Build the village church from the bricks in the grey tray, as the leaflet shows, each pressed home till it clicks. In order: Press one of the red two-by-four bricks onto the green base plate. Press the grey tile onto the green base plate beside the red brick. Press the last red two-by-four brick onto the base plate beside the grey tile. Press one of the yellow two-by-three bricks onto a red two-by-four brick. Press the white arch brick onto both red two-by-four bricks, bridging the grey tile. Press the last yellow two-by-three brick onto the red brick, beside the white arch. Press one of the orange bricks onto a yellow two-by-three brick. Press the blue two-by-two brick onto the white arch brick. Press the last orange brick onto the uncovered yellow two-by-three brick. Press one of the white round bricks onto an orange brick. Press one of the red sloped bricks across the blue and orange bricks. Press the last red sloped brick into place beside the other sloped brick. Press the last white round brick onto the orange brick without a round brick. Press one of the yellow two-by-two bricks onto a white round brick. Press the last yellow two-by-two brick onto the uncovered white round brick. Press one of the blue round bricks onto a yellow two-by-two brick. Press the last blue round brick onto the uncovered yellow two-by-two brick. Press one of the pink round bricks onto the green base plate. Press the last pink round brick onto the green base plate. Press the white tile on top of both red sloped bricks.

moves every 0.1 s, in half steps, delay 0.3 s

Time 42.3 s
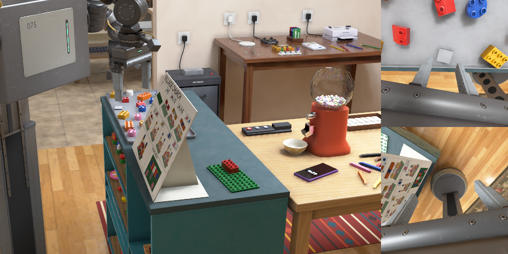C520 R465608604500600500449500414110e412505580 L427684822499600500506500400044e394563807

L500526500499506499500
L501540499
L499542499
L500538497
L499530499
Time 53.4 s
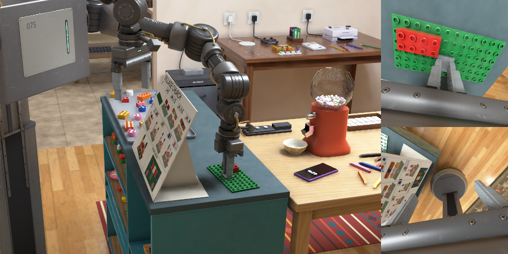C520 R464608604500600500449500414110e412505580 L534692658501600500538499407013e511597708

hold
L500510500
L500498500499500501533
L500480500
L499462501500500500500
L496450507
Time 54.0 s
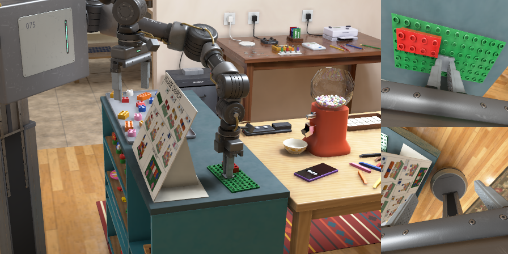C520 R464608604500600500449500414110e412505580 L534692658501600500538500407013e511597708

L491454520501498501500e508464523
L487462542501496501500e506470550
L483472563501494501500e502480572
L476480588500492500500e499490598
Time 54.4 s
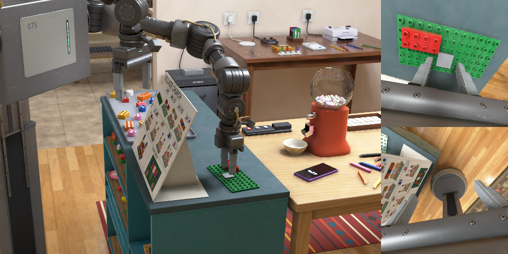C520 R464608604500600500449500414110e412505580 L533686659501600500538499407046e513592711

L469486604500492500500e492486612
L463490618500490500500
L462492621500490500500
L462496621500490500500
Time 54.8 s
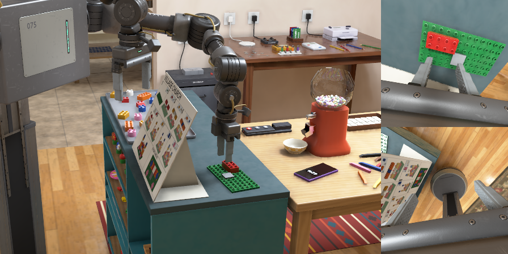C520 R465608603500600500449500414110e412505580 L530681671500600500541500409046e513588727

L462498621501490501500
L461498619500490503500
L458496619500490503500
L454496617500490500500
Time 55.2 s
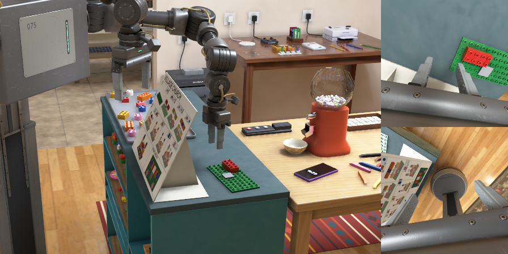C520 R464608604500600500449500414110e412505580 L523680693501600500547499412046e507587750

L451498615500490500500
L444498613500490500500
L439498610501490501500
L433498598501490501500
